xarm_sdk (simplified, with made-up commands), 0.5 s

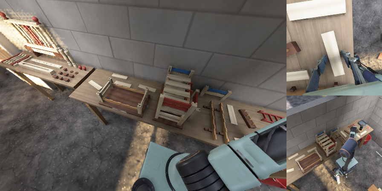R 362 -459 22, 0 -1 -100, -99 -17 0, 60. Base. Camera -10 161 713, 57 21 -80, 35 -94 0
arm.set_servo_cartesian([361.5, -458.9, 21.6, -179.9, -0.4, -80.5])
arm.set_gripper_position(370)
base.move(0.0, 0.0, 0.0)

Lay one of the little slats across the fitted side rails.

arm.set_servo_cartesian([361.9, -459.1, 22.0, -179.8, -0.4, -80.5])
arm.set_gripper_position(130)
base.move(0.0, 0.2, 0.0)
